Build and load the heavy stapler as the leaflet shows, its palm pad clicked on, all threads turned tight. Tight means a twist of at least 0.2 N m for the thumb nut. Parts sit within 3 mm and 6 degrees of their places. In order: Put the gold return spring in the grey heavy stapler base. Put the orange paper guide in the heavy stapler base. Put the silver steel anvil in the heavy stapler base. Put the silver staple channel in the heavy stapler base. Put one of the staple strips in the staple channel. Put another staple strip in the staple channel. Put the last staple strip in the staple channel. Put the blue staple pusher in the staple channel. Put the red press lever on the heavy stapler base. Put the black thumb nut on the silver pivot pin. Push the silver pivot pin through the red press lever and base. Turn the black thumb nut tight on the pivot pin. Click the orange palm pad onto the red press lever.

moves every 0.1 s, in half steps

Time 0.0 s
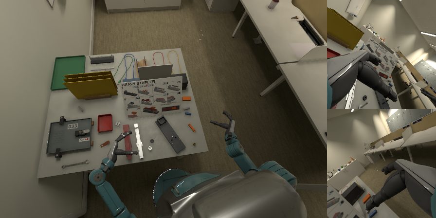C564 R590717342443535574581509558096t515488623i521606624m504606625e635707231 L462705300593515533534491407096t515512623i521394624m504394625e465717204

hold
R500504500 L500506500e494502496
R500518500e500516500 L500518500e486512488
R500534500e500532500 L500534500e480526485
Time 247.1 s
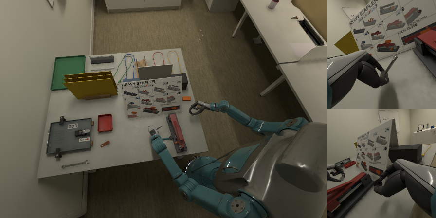C564 R557755366426551455447497585010t515530624i516564625m506545562e668740331 L490764334504597522553516417009t515470624i515438625m507455563e538731242

R473518498474520520500 L511492536479514527500e484478533
R473518498474520520500e483508475 L516492541479514527500e482476534
R473518498474522520500e492504491 L514492542479514527500e480472535
R474520496475522522500e494500501 L512494538477514527500e478468536
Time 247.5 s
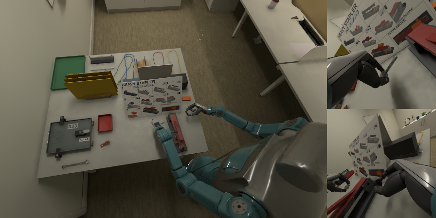C564 R552758366415533458458507591010t515530624i516564625m506545562e664741326 L492763341488599508543513411009t515470624i515438625m507455563e534726249

R472518497475520522500e490500502 L515494539479514527500e484468539
R472518497472520521500e482502495 L514494538479514527500
R472518495474520520500e475502491 L514496538479514527500
R472518495477518518500e477498501 L515500535482512523500
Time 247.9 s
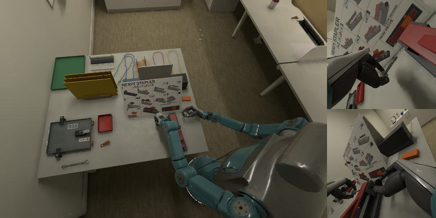C564 R545761365405508469471521594010t515530624i516564625m506545562e661741325 L494761350466594493530504405009t515470624i515438625m507455563e533720258

R472518495482514514500 L519504529486510517500
R476516495489508509500 L517506519491506510500
R485514496495504504500e489492524 L513506510496504506500
R493508499 L509506505
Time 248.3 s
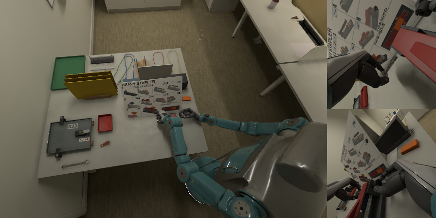C564 R540764365403500474475526593010t515530624i516564625m506545562e657740329 L497762353459591489526500403009t515470624i515438625m507455563e536718264

L503504501500500500500
L500500500
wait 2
L502500499501500497500
L504500500500500496500
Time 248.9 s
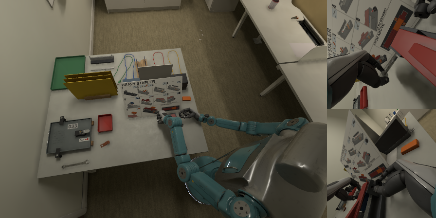C564 R540764365403501474475526593010t515530624i516564625m506545562e657740330 L497763353460591490526501403009t515470624i515438625m507455563e536718264

L504500500499500494500
L505498502501500493500
hold
L502500499
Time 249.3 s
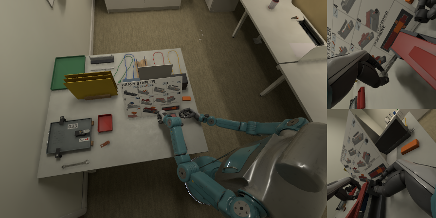C564 R540764365403501474475526593010t515530624i516564625m506545562e657740330 L499763353463593490526500404009t515470624i515438625m507455563e536718264

hold
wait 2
L503498501
hold
L504500500500502500500
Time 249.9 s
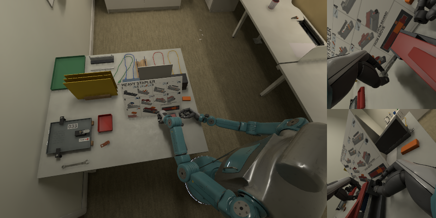C564 R540764365403501474475526593010t515530624i516564625m506545562e657740330 L499763353463593490526500404009t515470624i515438625m507455563e536718264

L506500499
L505500502
L505500502
L505498502
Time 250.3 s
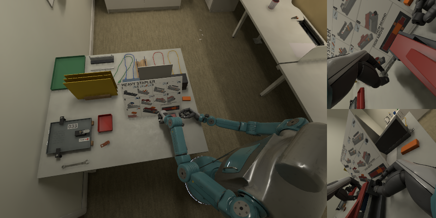C564 R540764365403501474475526593010t515530624i516564625m506545562e657740330 L500763354463593490525500403009t515470624i515438625m507455563e536718264

L505498502
L505500502
L504500500
hold
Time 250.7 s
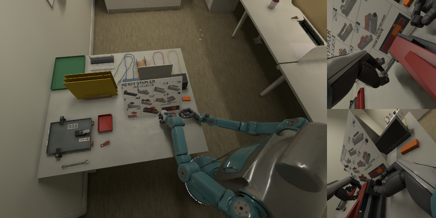C564 R540764365403501474475526593010t515530624i516564625m506545562e657740330 L501763354463593490525500403009t515470624i515438625m507455563e537719264

hold
hold
L501500502
L503500503
L507500501
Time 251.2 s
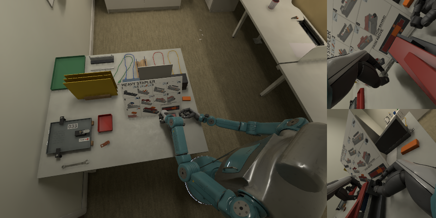C564 R540764365403501474475526593010t515530624i516564625m506545562e657740330 L502763354463592490525500403009t515470624i515438625m507455563e537719264

L507500501
L508500503
L508500503
L510500502
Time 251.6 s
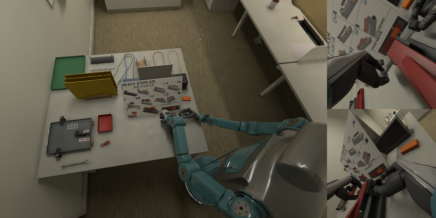C564 R540764365403501474475526593010t515530624i516564625m506545562e657740330 L503763355463593490526500403009t515470624i515438625m507455563e538719265

L510500502
L510500502
L511500504
L511500504
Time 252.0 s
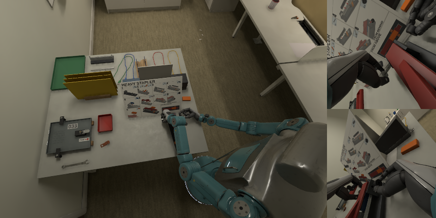C564 R540764365403501474475526593010t515530624i516564625m506545562e657740330 L506763355463592490525500403009t515470624i515438625m507455563e539719265

L510500502
L512498502
L512498503
L512500503
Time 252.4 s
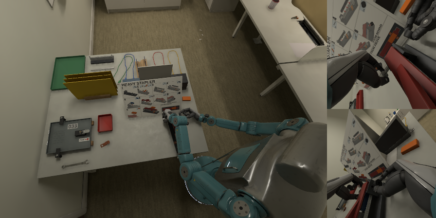C564 R540764365403501474475526593010t515530624i516564625m506545562e657740330 L508763356463593490525500403009t515470624i515438625m507455563e540720265

L511500504
L511500504
L510500502
L510500502500500496500
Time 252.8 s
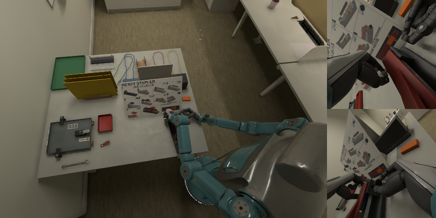C564 R540764365403501474475526593010t515530624i516564625m506545562e657740330 L510763357464593490525500403009t515470624i515438625m507455563e541720266

L507498501503500486500
L504498500507498475500
L502498499508498468500
L500498500509500466500
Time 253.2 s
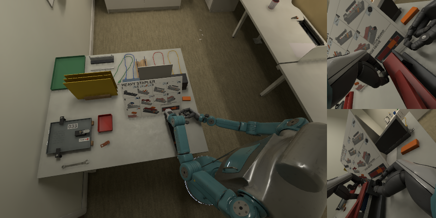C564 R540764365403501474475526593010t515530624i516564625m506545562e657740330 L512763357482598494526499403009t515470624i515438625m507455563e540720265

L501498502510500463500
L503498501511500465500
L503498501509500470500
L503500501508500473500
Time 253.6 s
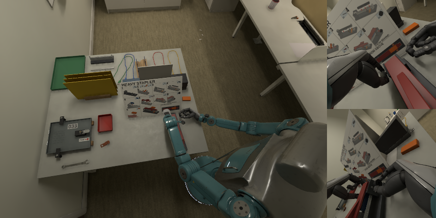C564 R540764365403501474475526593010t515530624i516564625m506545562e657740330 L513763357506600501526500403009t515470624i515438625m507455563e538719265

L504500500507500475500
L503500501504500483500t504477491i504521492
L503500501501500493500
hold
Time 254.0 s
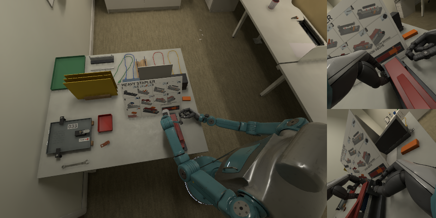C564 R540764365403501474475526593010t515530624i516564625m506545562e657740330 L514763358516599504526500403009t516470624i516437625m507455563e537718265

L500498500
hold
Lt501488497i501511497
Lt499500500i499500500
Lt500501500i500499500
L500500500t500501500i500499500
